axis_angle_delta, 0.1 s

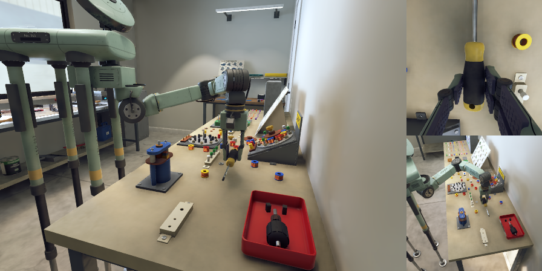R 634 -263 71, 1 3 -100, -95 32 0, 32. Base. Camera 509 -975 331, 3 96 -26, 100 -3 1

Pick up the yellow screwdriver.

position: -3.4 -2.9 2.9; rotation: 0.47 -0.09 0.88 11.9; gripper: 2.7
base: 0.0 0.0 0.0
